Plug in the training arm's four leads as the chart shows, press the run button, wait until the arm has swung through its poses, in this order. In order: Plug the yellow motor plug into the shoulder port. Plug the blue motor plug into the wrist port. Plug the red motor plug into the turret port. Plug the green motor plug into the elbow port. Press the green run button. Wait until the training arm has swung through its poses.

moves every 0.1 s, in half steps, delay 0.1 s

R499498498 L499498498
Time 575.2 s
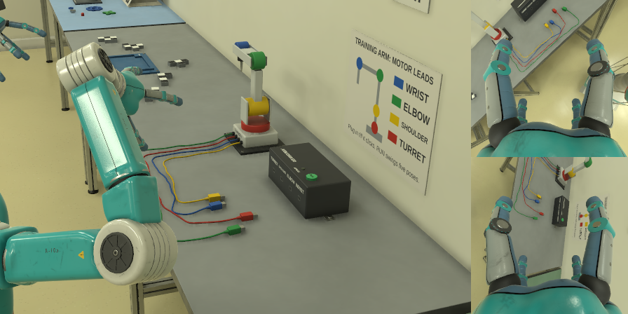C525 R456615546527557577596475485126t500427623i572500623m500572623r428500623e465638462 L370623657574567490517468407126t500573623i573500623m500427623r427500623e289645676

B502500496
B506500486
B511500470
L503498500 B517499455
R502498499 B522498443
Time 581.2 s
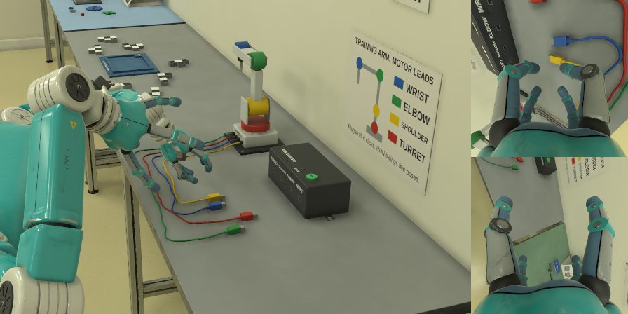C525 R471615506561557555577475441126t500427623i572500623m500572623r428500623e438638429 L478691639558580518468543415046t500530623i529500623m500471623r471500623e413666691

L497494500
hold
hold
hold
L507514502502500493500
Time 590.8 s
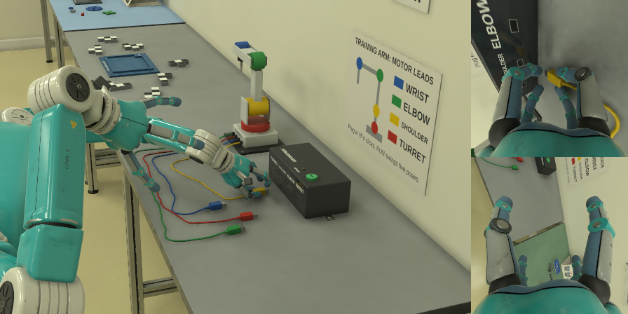C525 R471615506561557555577475441126t500427623i572500623m500572623r428500623e438638429 L516708650566567535491552415030t500521624i523500623m500477623r478500623e425677678

Lt500485493i480500490m500521490r522500489
Lt500485493i480500490m500520490r522500488
L500496500t500488494i490500495m500510495r518500490
Lt500491496i501500501m500499501r514500493
Lt500494498i504500503m500495503r510500496
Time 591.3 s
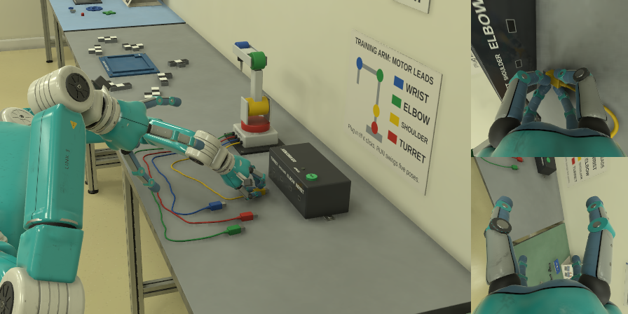C525 R471615506561557555577475441126t500427623i572500623m500572623r428500623e438638429 L516708650566567535491552415011t500518622i507500616m500494616r482500622e425677678

Lt500496498i507500503m500493503r507500497
Lt500497498i507500503m500492503r505500498
Lt500498499i507500503m500493503r503500499
L497496500t500495498i501500501m500499501r507500497
L497486500504504502500t500484492i485500491m500516491r522500487
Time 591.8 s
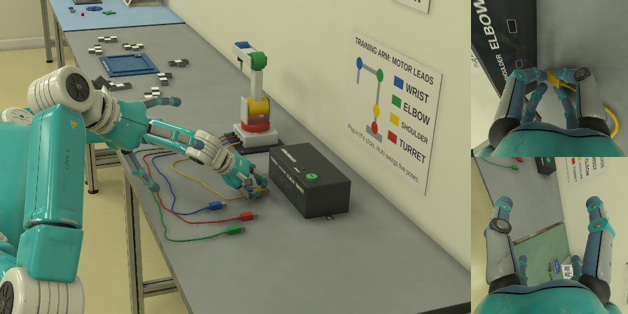C525 R471615506561557555577475441126t500427623i572500623m500572623r428500623e438638429 L516708650566567535491552415021t500520623i515500620m500485620r481500623e425677678

L497474500507508502500t500474483i470500477m500530477r536500473
L497460500510512503500t500469477i468500471m500531471r540500464
L497454500514516505500t500471478i476500478m500523478r541500463
L503466500512512503500t500473479i476500479m500522479
L508482501507508502500t500473480m500522480
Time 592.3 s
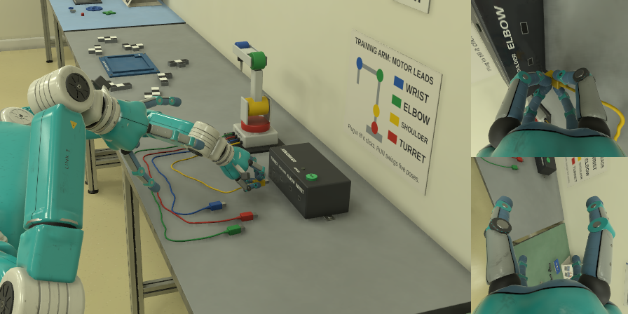C525 R471615506561557555577475441126t500427623i572500623m500572623r428500623e438638429 L516701650567566534483558421006t500516621i505500615m500496614r482500622e425673680

L511494502
L510496503
hold
hold
hold
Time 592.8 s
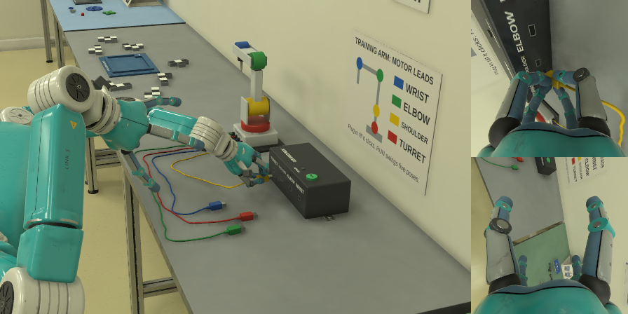C525 R471615506561557555577475441126t500427623i572500623m500572623r428500623e438638429 L519699651568566533479560423006t500516621i505500615m500496614r482500622e426671679

hold
hold
hold
hold
hold
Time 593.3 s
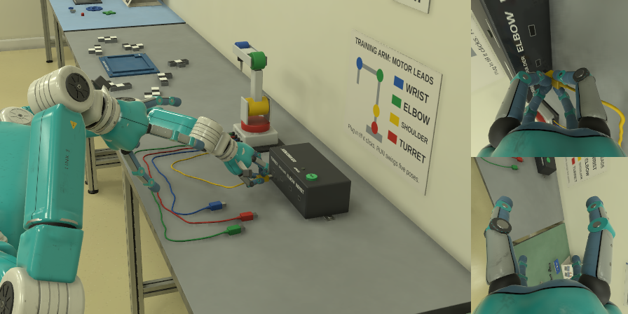C525 R471615506561557555577475441126t500427623i572500623m500572623r428500623e438638429 L518699651568566533479560423006t500516621i505500615m500496614r482500622e426671679

L512502496501500504500
L525506494502500506500t500474481r541500462
L525504496501500504500
L517498502501500502500
L514496505
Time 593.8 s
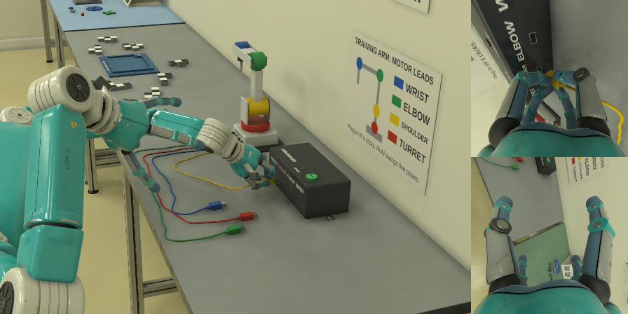C525 R471615506561557555577475441126t500427623i572500623m500572623r428500623e438638429 L523701650565568534477560423006t500516621i505500615m500496614r482500622e429671675

L514496505
L514496505
L514496505
L516496508
L519496508r541499461
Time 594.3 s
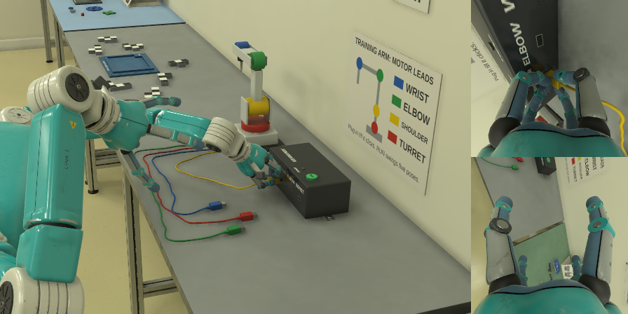C525 R471614506561557555577475441126t500427623i572500623m500572623r428500623e438638429 L526701651565568534477560424007t500516621i505500615m500496614r482500622e431671673

L520496510
L523496510
hold
Lt500473479r541500463
L512496506
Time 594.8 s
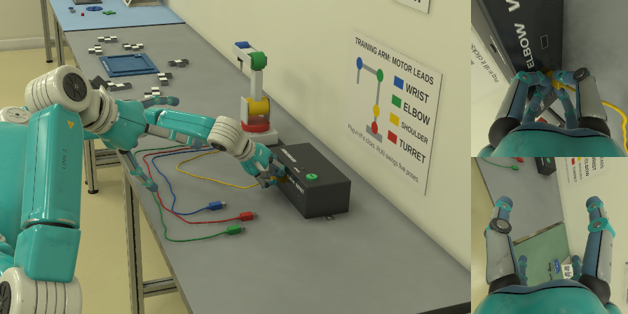C525 R470614506561557555577475441126t500427623i572500623m500572623r428500623e438638429 L528701652564569534476560424006t500516620i505500615m500496614r482500622e433670672

L505496504
L501496502
L498496501
L498496501
L498496501
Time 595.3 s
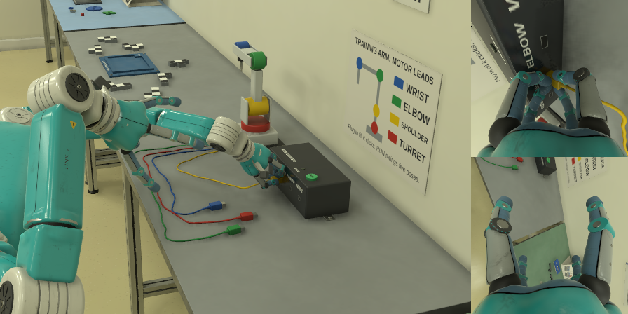C525 R471615506561557555577475441126t500427623i572500623m500572623r428500623e438638429 L528701652565568534477560424006t500516620i505500615m500496614r482500622e432670672

hold
hold
L501496502t500485492i487500491m500513491r525500486
L502496503t500499500i499500500m500501500r501500500
Lt500502500i501500500m500499500r499500500
Lt500502500i502500500m500498500r498500500
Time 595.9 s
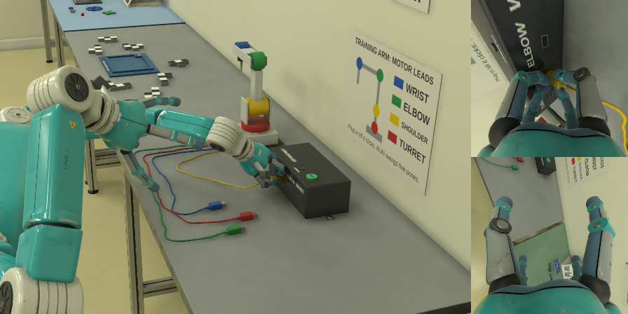C525 R471614506561557555577475441126t500427623i572500623m500572623r428500623e438638429 L528700652566567534477560424010t500518621i507500616m500495616r480500623e432670673

Lt500502499i502500499m500497499r498500499
Lt500508501i511500503m500488503r493500500
Lt500511501i515500505m500484505r491500500
Lt500511502i518500506m500484506r493500501
L498492497t500504501i520500506m500485505
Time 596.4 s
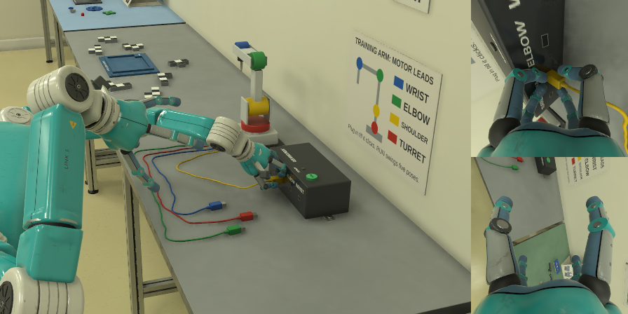C525 R471614506561557555577475441126t500427623i572500623m500572623r428500623e438638429 L528701652565568534477560424031t500528622i514500618m500484619r472500623e432670672

L494482495498498501500t500500501i521500506m500485505
L482468489496498501500i521500505m500484504
L466460481494498502500i519500504m500486503
L440462467492496506500i513500502m500497501
L419468458490494507500i497500500m500503500e484494519
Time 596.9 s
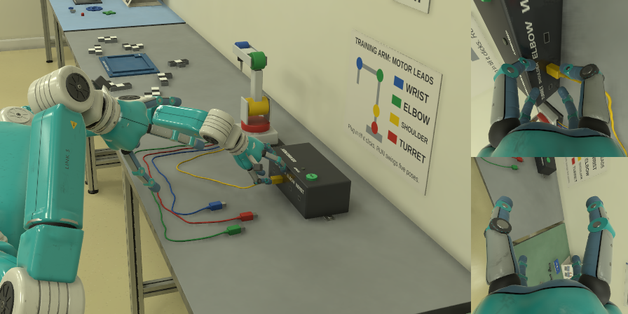C525 R471615506561557555577475441126t500427623i572500623m500572623r428500623e438638429 L522695649564570533477558422051t500530623i538500625m500465624r470500623e431668674

L410476453489494506500i491500499m500505499e485504516
L408486454491494504500i490500498
L407490452492494506500
L406490451490494507500e493488510
L408490451489494506500i499500500e494464509
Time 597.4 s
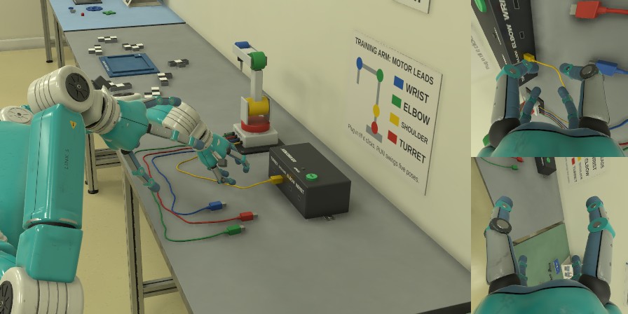C525 R471615506561557555577475441126t500427623i572500623m500572623r428500623e438638429 L498691637559575529479549416047t500530623i530500623m500470623r470500623e427667679

L414490455490494507500e496448508
L431494464494496505500e498450501
L448500474495498504500e497462502
L472502486e497476502
L489504496e498488501
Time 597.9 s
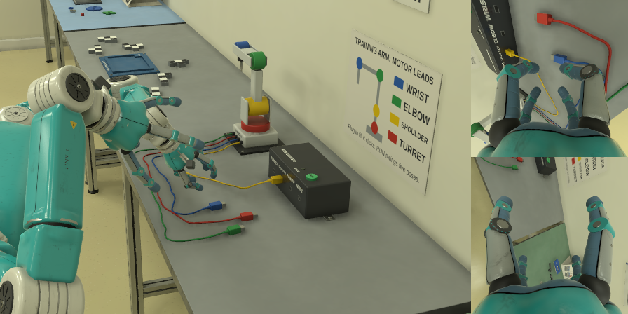C525 R471615506561557555577475441126t500427623i572500623m500572623r428500623e438638429 L480690627555579526480543412046t500530623i530500623m500470623r470500623e426657680

Le498492501
L499500498
hold
hold
hold
L507514502502500493500
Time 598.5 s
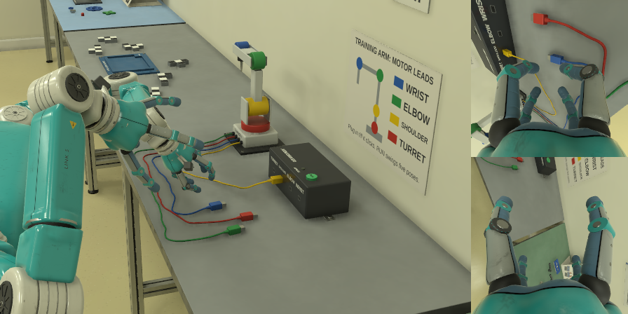C525 R471615506561557555577475441126t500427623i572500623m500572623r428500623e438638429 L479691627555580526480543412046t500530623i530500623m500470623r470500623e426655680

L514532505506500485500
L519548508512500479500
L524552509512500476500
L526548511507500482500
L523538510
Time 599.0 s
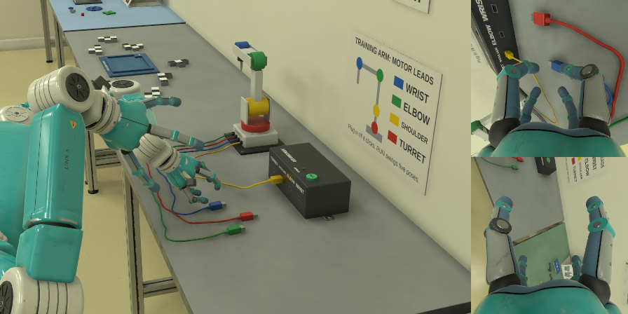C525 R471615506561557555577475441126t500427623i572500623m500572623r428500623e438638429 L484700628565569531487551415046t500530623i530500623m500470623r470500623e426661680

L517524510
L510514507t500496500i496500500m500504500r504500500
L505508504t500495500i490500500m500511500r505500500
L503502500t500495500i495500500m500505500r505500500
L500500500t500495500i495500500m500506500r505500500
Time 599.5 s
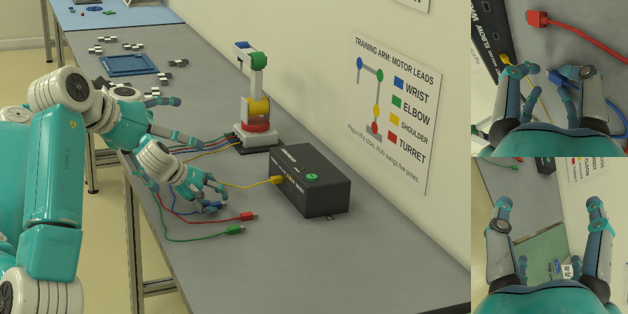C525 R471614506561557555577475441126t500427623i572500623m500572623r428500623e438638429 L489707631567567532488552416040t500527623i526500623m500473623r473500623e426665680

L500500500t500495500i496500500m500504500r505500500
L497500500t500499499i498500499m500502499r502500499
L497500500t500493497i488500495m500511495r511500495
Lt500487494i481500491m500519491r519500491
Lt500483492i477500487m500523487r524500487
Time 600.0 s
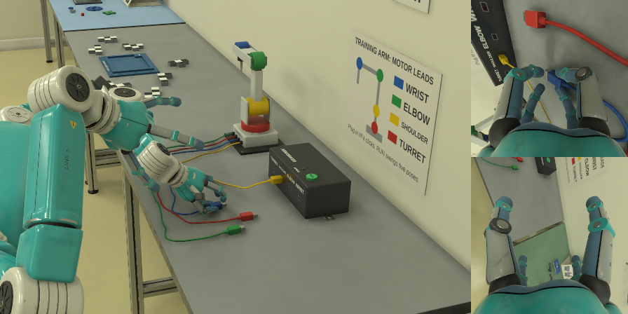C525 R471615506561557555577475441126t500427623i572500623m500572623r428500623e438638429 L489708630567567532488552416026t500521622i519500622m500481622r479500622e426666680

Lt500484492i483500490m500518490r523500488
Lt500487494i492500496m500508496r520500490
Lt500490495i496500499m500504498r517500492
Lt500493497i500500501m500501500r513500494
Lt500495498i503500502m500498501r509500496
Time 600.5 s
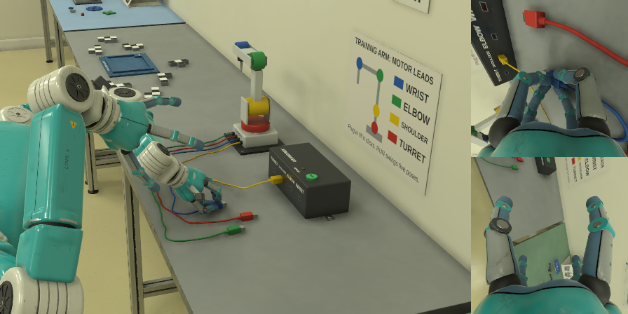C525 R471615506561557555577475441126t500427623i572500623m500572623r428500623e438638429 L489708631567567532488552415011t500518622i506500617m500494617r482500622e426666680

Lt500497499i505500502m500496502r507500498
L500496500t500494497i501500500m500499500r509500496
L503484498503502500500t500483491i486500491m500514491r523500487
L511468494t500473482i473500477m500527477r536500471
L526452491506504501500t500470478i472500473m500528473r540500465
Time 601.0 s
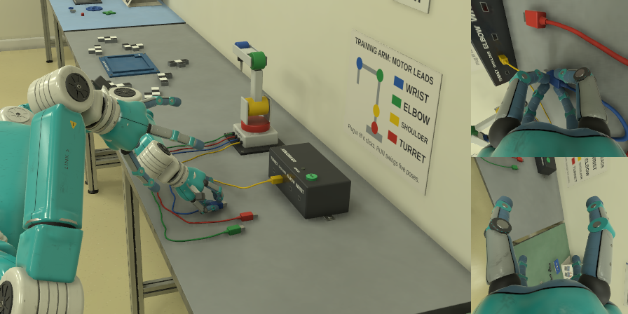C525 R471615506561557555577475441126t500427623i572500623m500572623r428500623e438638429 L489707630567567532488553416012t500518622i507500617m500493617r482500622e426665680

L543446488507504502500t500472479i475500475r540500464
L563458480507504502500i475500476m500526475
L576476475508506501500t500474480
L582490473508506501500
L585498476507506502500
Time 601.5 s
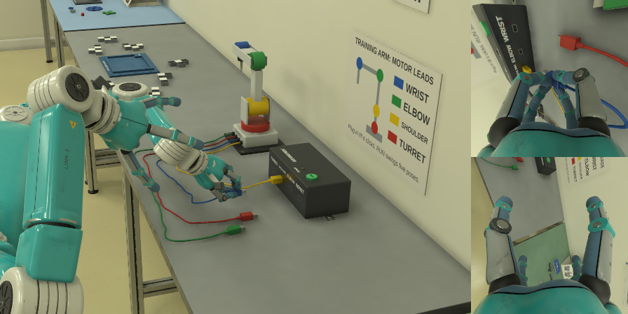C525 R471615506561557555577475441126t500427623i572500623m500572623r428500623e438638429 L503697626567566534483558420007t500516621i504500615m500495616r481500622e433659672

L584502482506504501500
L580504490504504499500
L564508502
L544508509
L527504510
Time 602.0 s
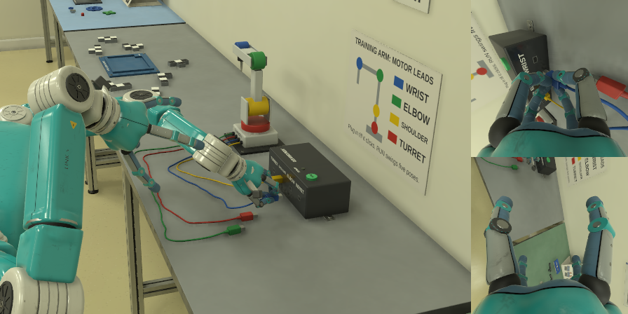C525 R471615506561557555577475441126t500427623i572500623m500572623r428500623e438638429 L525699623567565534480561423007t500516621i504500615m500495616r481500622e441660659

L514498505
L504496502
hold
hold
Lt500474481r540499463
Lr540499463
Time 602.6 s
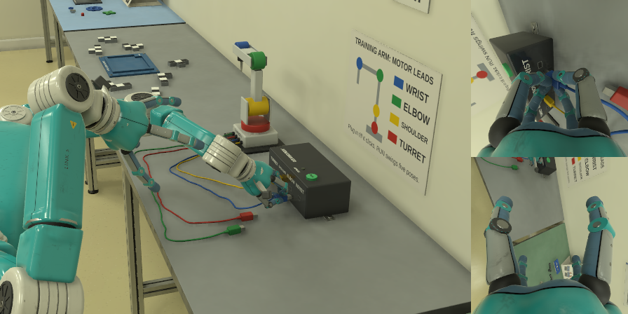C525 R471615506561557555577475441126t500427623i572500623m500572623r428500623e438638429 L529699624568565534480561423007t500516621i504500615m500495616r481500622e442661657

Lr540499463
Lr540499463
Lr540499463
L503500500r540498463
L510504497r540498463
L515506496r540498463
L516502501r540498463
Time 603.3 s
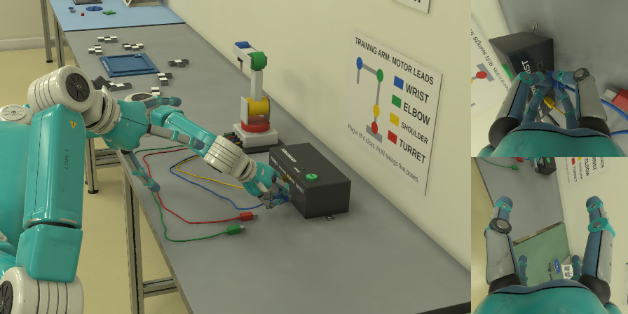C525 R471615506561557555577475441126t500427623i572500623m500572623r428500623e438638429 L530700624568565534480561423007t500516621i504500615m500495616r481500622e442661656

L514498505r541498463
L514496505r541498463
L514496505t499474481r541498462
L514496505t499474481r541498462
L513496508t499474481r541498462
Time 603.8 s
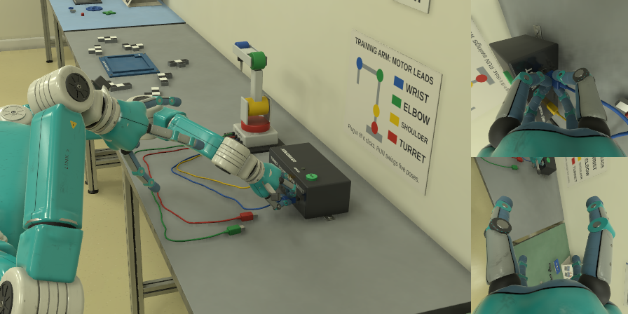C525 R471615506561557555577475441126t500427623i572500623m500572623r428500623e438638429 L534701625568565534480561423007t500516621i504500615m500495616r481500622e443662653

L517496510500500500500t499474481r541498462
L519498508t499474481r541498462
L520498510500500500500r541498462
L521498512r541497462
Lt500473479r540500464
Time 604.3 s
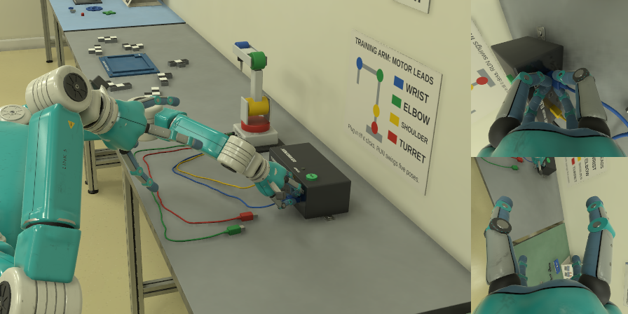C525 R471614506561557555577475441126t500427623i572500623m500572623r428500623e438638429 L537701625567566534479560423007t500515621i504500615m500495616r481500622e444662651

L512498509
L508498507
L504498505
L500498503
L497498502
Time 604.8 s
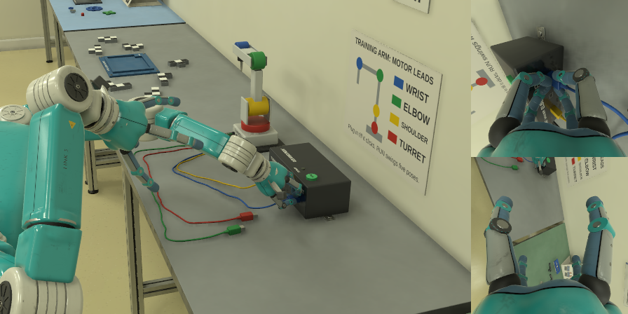C525 R471614506561557555577475441126t500427623i572500623m500572623r428500623e438638429 L537701626567566534479560423007t500515620i504500615m500495616r481500622e444662651

hold
hold
L500498503t500478485i479500482m500522481r535500473
L502498503t500491495i491500494m500510494r516500492
Lt500501500i501500500m500499500r499500500
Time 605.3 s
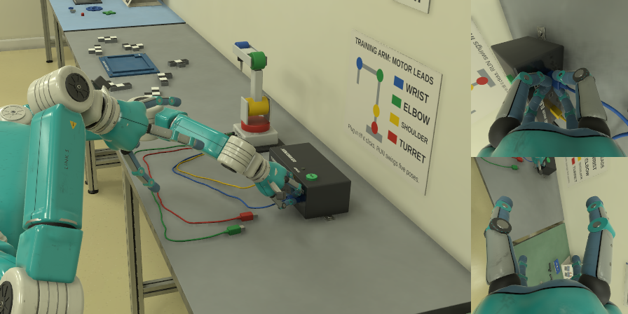C525 R471615506561557555577475441126t500427623i572500623m500572623r428500623e438638429 L537701626568566534479561423007t500516620i504500615m500495616r481500622e444662652

Lt500502500i502500500m500498500r498500500
Lt500502500i502500500m500498500r498500500
Lt500503500i503500500m500498500r497500500
Lt500510501i514500503m500486503r492500500
Lt500513502i517500505m500483505r491500501
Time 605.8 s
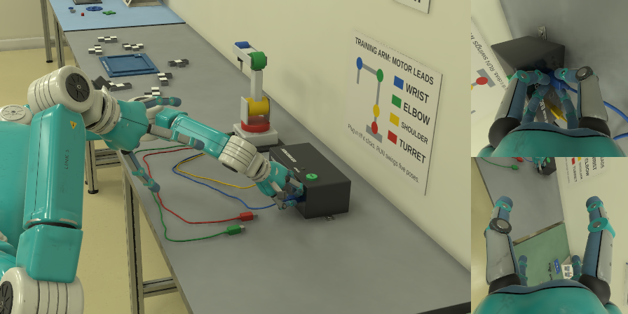C525 R471615506561557555577475441126t500427623i572500623m500572623r428500623e438638429 L538701626567566534479561423017t500521621i509500617m500490617r477500622e444662651

L493490498i519500506m500484505r495500501
L490482497498500501500t500503501i519500506m500485505
L481472492495500504500t500499501i518500505m500485504
L466462485494502505500t500498500i517500504m500487503
L443460480490502507500i510500502m500495501
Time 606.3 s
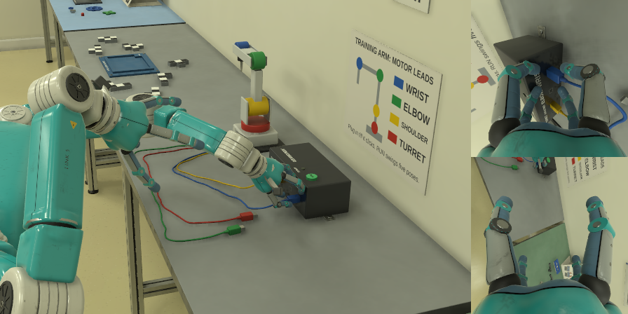C525 R471615506561557555577475441126t500427623i572500623m500572623r428500623e438638429 L534697624566568532478559422047t500530623i531500624m500470624r470500623e443660653

L422464476490502510500i498500500m500502500
L409472476490502510500i494500499m500504499
L405482476488504511500i493500499
L406486478488504511500i496500499
L410488480490502510500
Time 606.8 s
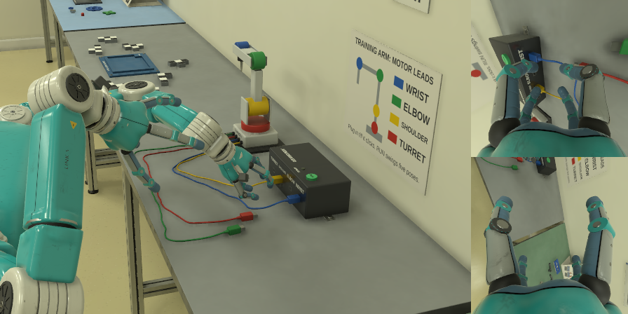C525 R471615506561557555577475441126t500427623i572500623m500572623r428500623e438638429 L512691618561576523471549418046t500529623i531500624m500470623r471500623e438655664

L428492484493500508500e487506522
L449498488494500505500e491506514
L472504493e494504509
L490502497e498506504
L497502500e500504500
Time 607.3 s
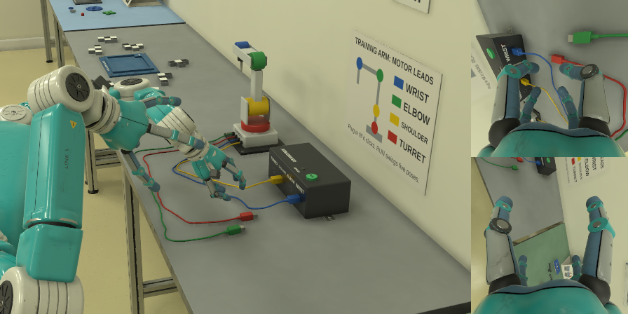C525 R471615506561557555577475441126t500427623i572500623m500572623r428500623e438638429 L498691615558579518468543415046t500529623i530500623m500470623r471500623e435655669

hold
hold
hold
hold
L506514501502500493500
L514532502505498484500
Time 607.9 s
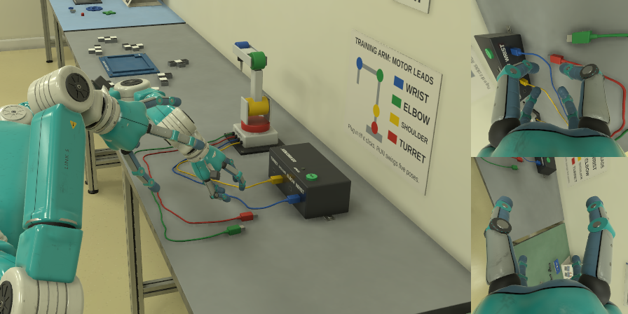C525 R471615506561557555577475441126t500427623i572500623m500572623r428500623e438638429 L498691615558580518468543415046t500529623i530500623m500470623r471500623e435655669

L521548504508498477500
L526554505508498474500
L526550508507498482500
L524538509
L519524506
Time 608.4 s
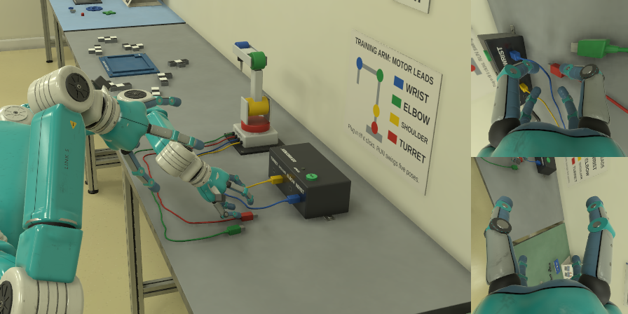C525 R471615506561557555577475441126t500427623i572500623m500572623r428500623e438638429 L505703616570567524478552418046t500529623i530500623m500470623r471500623e435664669

L514514505t500497500i495500500m500504500r505500500
L505508504t500490500m500510500
L501504502t500493500i495500500m500505500r506500500
L500500500i495500500m500505500r506500500
L500500500t500497500i495500500m500504500r505500500
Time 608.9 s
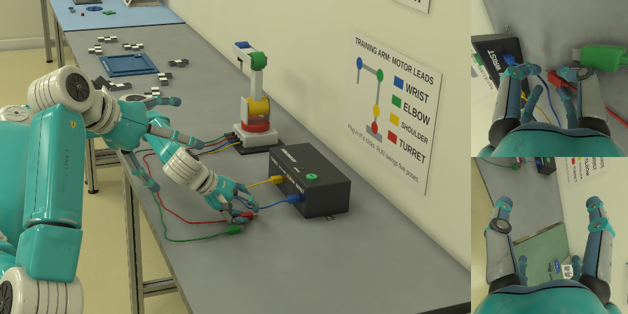C525 R471615506561557555577475441126t500427623i572500623m500572623r428500623e438638429 L508708618570567524478553418033t500522623i526500623m500476623r475500623e435666668

Lt500497499i495500498m500505498r505500498
L497500500t500489496i485500493m500516493r515500493
Lt500484492i478500488m500523487r523500487
Lm500519490r521500489
Lt500488494i493500497m500507497r517500491
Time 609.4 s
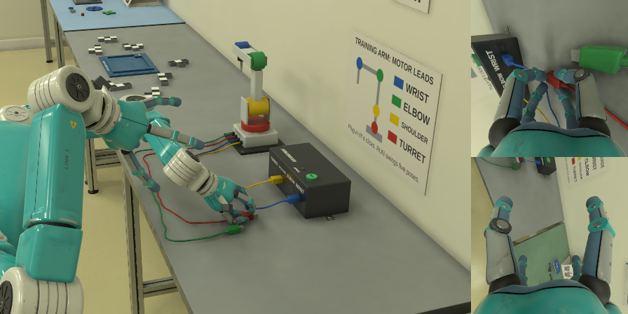C525 R471615506561557555577475441126t500427623i572500623m500572623r428500623e438638429 L508709618570567524478553418013t500518622i510500617m500491617r481500622e435667668

Lt500491496i500500501m500499501r514500494
Lt500493497i502500502m500497502r511500495
Lt500495498i504500502m500495503r508500497
Lt500496499i505500503m500494503r506500498
Lt500497499i506500503m500494503r504500499
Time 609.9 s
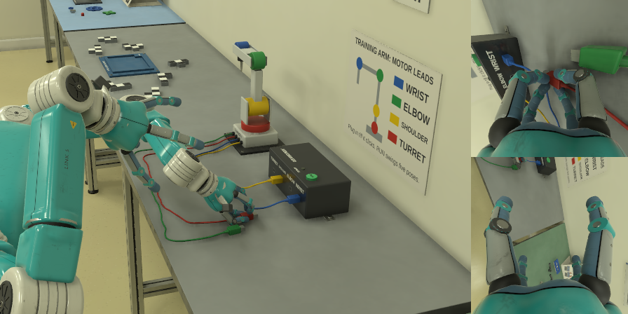C525 R471615506561557555577475441126t500427623i572500623m500572623r428500623e438638429 L508709618570567524478553418013t500518622i510500618m500492618r481500622e436667668

L498494501t500495497i502500500m500499500r508500496
L499484506t500484491i485500491m500515491r523500487
L498470514503500500500t500474482i471500476m500529476r536500472
L497454530t500470477i470500472m500529472r540500465
L496448545504500502500t500472479i475500478m500524478
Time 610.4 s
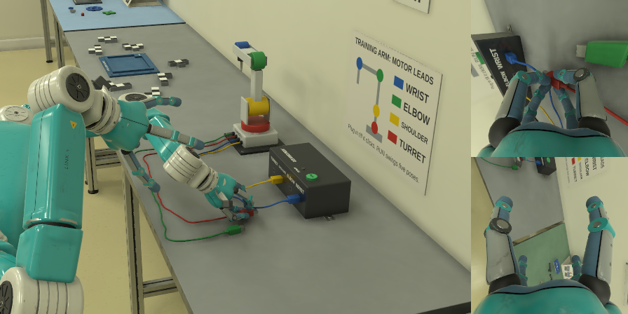C525 R471615506561557555577475441126t500427623i572500623m500572623r428500623e438638429 L508706619570567525478553418007t500517621i506500616m500496615r482500622e435665669

L495458564506498501500i476500479r540500464
L494476579507498502500r540500465
L492490586507500502500
L493496588507500502500
L494498589507498502500
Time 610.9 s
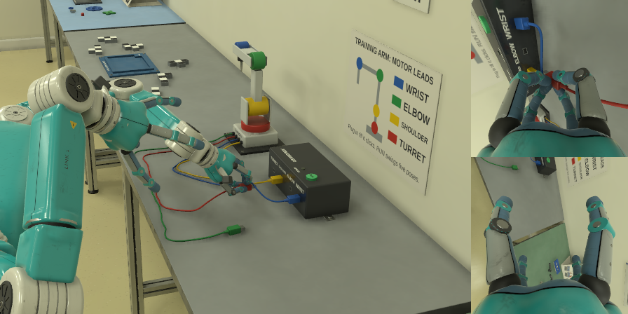C525 R471615506561557555577475441126t500427623i572500623m500572623r428500623e438638429 L507697637569567529478557421006t500516620i506500615m500496615r481500622e427658680

L496500588507498502500
L505502584506500501500
L520504573
L529508548
L532508523501500502500
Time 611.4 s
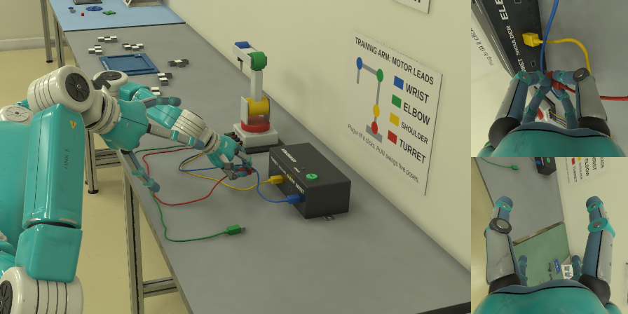C525 R471614506561557555577475441126t500427623i572500623m500572623r428500623e438638429 L509698660568566532477561424006t500515620i506500615m500496615r481500622e417657688

L524504509
L512498503
L504496502
Lt500474481r540499465
Lr540499465
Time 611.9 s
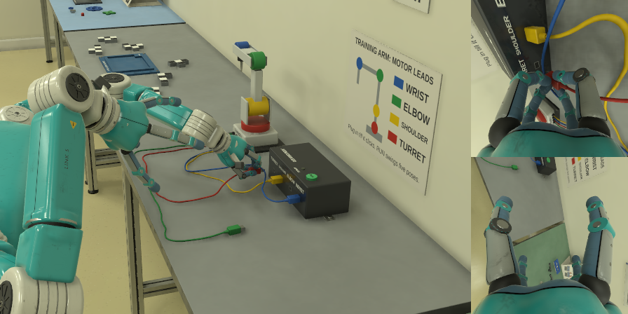C525 R471615506561557555577475441126t500427623i572500623m500572623r428500623e438638429 L514700663567566533477561424006t500516620i506500615m500496615r481500622e419658687

Lr540499465
Lr540499464
Lr540498464
Lr540498464
Lr540498464
Lr540498464
L500496500r540498464
L512500499502500499500r540498464
L523502498503498498500r540498464
L524502499t499474481r540498464
L518498504t499474481r540498464
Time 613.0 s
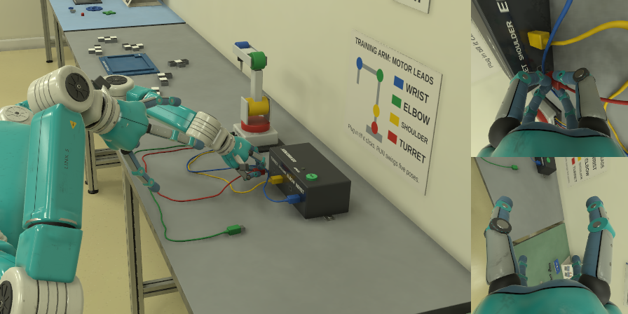C525 R471615506561557555577475441126t500427623i572500623m500572623r428500623e438638429 L518701663568565534478562425006t500516620i506500615m500496615r481500622e421659685

L512496506t499474481r540498464
L512496506t499474481r540498464
L514498505t499474481r540498464
L514498505t499474481r540498464
L515496506t499474481r540497464
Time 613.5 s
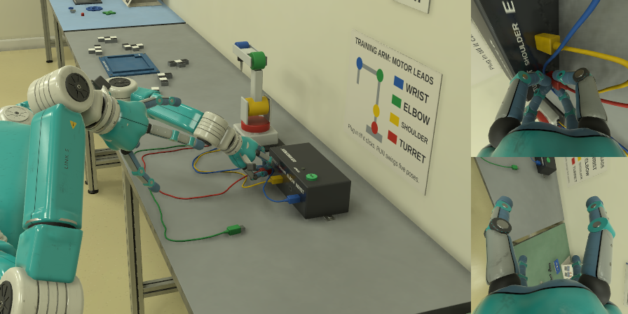C525 R471615506561557555577475441126t500427623i572500623m500572623r428500623e438638429 L522701664568565534478562425006t500516620i506500615m500496615r481500622e423660683

L519496508r540497464
L519496508r540497464
L522496509t500472479i475500478m500524478r541500463
L519496508
hold
